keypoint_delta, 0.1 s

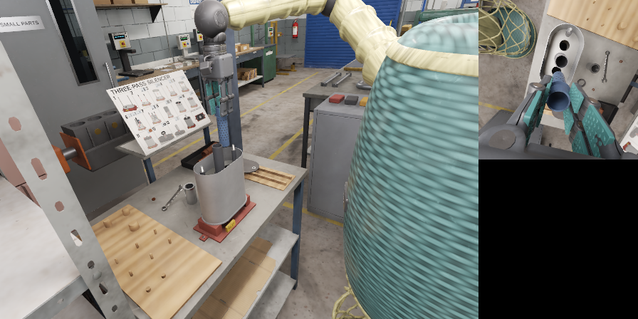R -72 234 734, -1 100 -1, -82 0 57, 28. Base. Camera 627, -4 49 87, 100 7 0

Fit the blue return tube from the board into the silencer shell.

R502529498495500504508501495 B500500500
